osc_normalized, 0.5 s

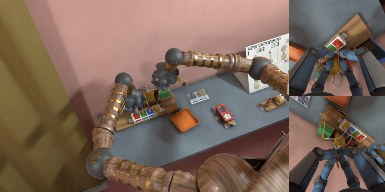R 771 7 260, 32 5 -95, 32 93 16, 4, tips 0 -11 179, 14 0 179, 1 13 179, -11 0 178. L 782 176 162, 10 -16 -98, 17 98 -14, 29, tips 0 24 179, 24 0 179, 0 -25 179, -25 0 179. Base. Camera -44 514 1425, 54 -27 -80, -51 -86 -6

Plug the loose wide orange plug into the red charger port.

[0.159, 0.286, 0.055, 0.092, 0.143, -0.657, 1.00, 0.000, 0.000, 0.000, 0.000, 0.000, 0.000, 0.000, 0.000, 0.000, 0.000, 0.000, 0.000, -0.253, 0.431, 0.623, 0.068, -0.065, 0.005, 0.50, 0.000, 0.075, 0.001, 0.073, 0.000, 0.000, 0.000, -0.066, 0.000, -0.067, 0.000, -0.006, 0.000, 0.000, 0.000]
